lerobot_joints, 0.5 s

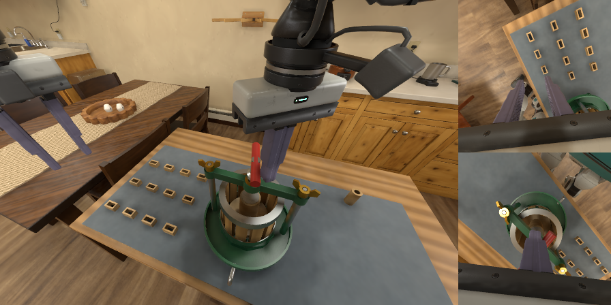R joints 135 24 -104 107 -51 85 55, 353 -65 303, 2 0 -100, -36 93 -1, 0. L joints 121 65 -89 107 112 -113 -77, 380 330 313, 0 0 -100, 84 -55 0, 42. Torso joints 370. Base. Head 2 41. Camera 154 2 526, 75 2 -66, 3 -100 0
{"right_j1.pos": 134.6, "right_j2.pos": 24.1, "right_j3.pos": -104.0, "right_j4.pos": 107.0, "right_j5.pos": -50.6, "right_j6.pos": 85.1, "right_j7.pos": 54.7, "right_grip.pos": 0, "left_j1.pos": 120.5, "left_j2.pos": 65.5, "left_j3.pos": -89.5, "left_j4.pos": 107.1, "left_j5.pos": 111.6, "left_j6.pos": -112.7, "left_j7.pos": -77.1, "left_grip.pos": 33, "t1.pos": 369.5, "forward.pos": 0.0, "left.pos": 0.0, "turn_left.pos": 0.0, "pan.pos": 1.7, "tilt.pos": 41.3}

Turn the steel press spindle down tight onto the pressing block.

{"right_j1.pos": 129.8, "right_j2.pos": 13.9, "right_j3.pos": -101.8, "right_j4.pos": 94.9, "right_j5.pos": -52.4, "right_j6.pos": 86.5, "right_j7.pos": 41.1, "right_grip.pos": 0, "left_j1.pos": 120.5, "left_j2.pos": 65.4, "left_j3.pos": -89.5, "left_j4.pos": 107.1, "left_j5.pos": 111.6, "left_j6.pos": -112.7, "left_j7.pos": -77.1, "left_grip.pos": 33, "t1.pos": 369.4, "forward.pos": 0.0, "left.pos": 0.0, "turn_left.pos": 0.0, "pan.pos": 1.7, "tilt.pos": 41.3}
